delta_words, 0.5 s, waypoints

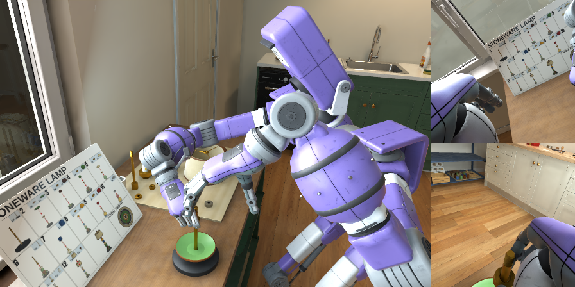R -37 583 691, 39 91 10, 27 -2 -96, 12, tips 17 27 106, 18 63 107, 6 44 67, -10 42 60. L 24 360 475, 0 100 0, 100 0 -9, 96, tips 15 12 123, 21 -106 124, 4 -106 125, -13 -107 122. Base. Camera 722, 1 44 90, 100 -3 0

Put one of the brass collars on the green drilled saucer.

R left 1 down 85 tipaway 0 close 2t500501499i500497499m500500500r500500499 L right 0 ccw 1 B499500500
